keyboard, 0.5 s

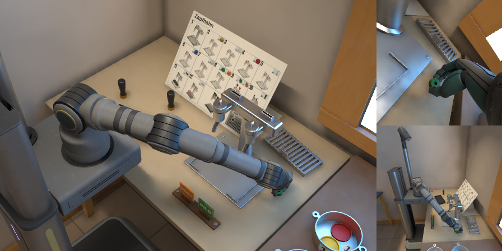R 293 1185 829, 0 100 -1, 73 0 69, 21, tips 13 21 105, 20 54 106, 6 54 106. Base. Camera 1198, 1 73 68, 100 -1 0

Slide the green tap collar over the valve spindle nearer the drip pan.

> x16 thumb 1 6 -2 index -1 -1 -1 middle 0 -1 -1
